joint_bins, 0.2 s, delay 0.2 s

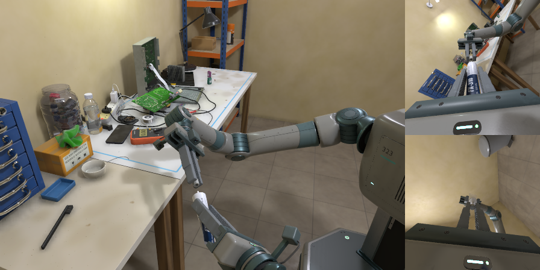R joints 66 32 -25 78 -69 76 -95, 739 -150 154, 20 96 -19, -64 -3 -77, 14. L joints 68 16 -36 72 -68 62 -93, 753 -61 140, 8 -99 -9, -72 1 -69, 35. Torso joints 368. Camera 956 366 586, -37 -80 -48, -91 42 1

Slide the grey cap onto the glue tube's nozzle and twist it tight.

129 126 126 127 127 129 127 22 128 128 128 128 128 128 128 62 128
